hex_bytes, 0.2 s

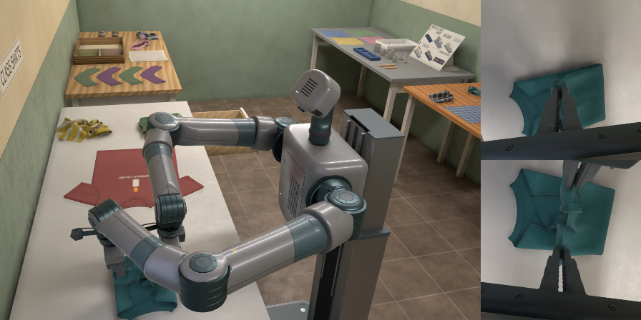R -184 931 1017, -12 96 25, -28 -27 92, 7. L -313 931 982, -1 96 27, -29 -26 92, 7. Base. Camera 1805, 2 49 87, 100 -4 0

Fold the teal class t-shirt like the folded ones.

80571587C75F7F080CF408167258777557F381CF38800800800
